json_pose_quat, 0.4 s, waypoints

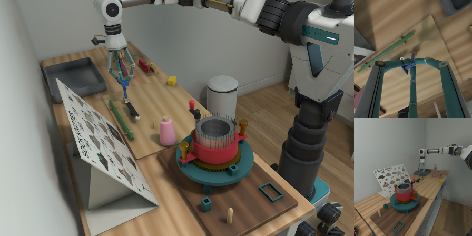R 541 -538 124, 0 0 -100, -93 -38 0, 9, tips 0 -10 199, 9 5 199, -10 6 199. Base. Camera 863 452 648, -41 -70 -58, -85 53 -5
{"arm": {"position": [0.541, -0.538, 0.124], "rotation": [0.000, -0.830, 0.558, 0.002], "gripper": 0.009, "thumb": [0.000, -0.010, 0.199], "index": [0.009, 0.005, 0.199], "middle": [-0.010, 0.006, 0.199]}, "base": [0.000, 0.000, 0.000]}

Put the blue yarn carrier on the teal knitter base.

{"arm": {"position": [0.541, -0.537, 0.144], "gripper": 0.000, "thumb": [0.000, 0.002, 0.195], "index": [-0.005, -0.003, 0.192], "middle": [0.005, -0.004, 0.192]}}
